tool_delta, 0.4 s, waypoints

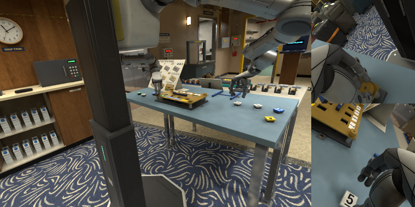R 457 279 836, 0 100 0, -47 0 88, 45, tips 14 20 134, 26 81 135, 7 81 136, -11 43 71. L -16 281 1056, 0 100 1, -19 -1 98, 15, tips 16 -36 133, 26 -68 134, 5 -67 134, -11 -47 60. Base. Camera 1196, -3 33 94, 100 9 0

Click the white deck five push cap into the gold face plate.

R499497541500500500488t501508500i500494500m500493500r500500500 L501497500501500525485t498476490i498513496m501511494r500500500 B500500500
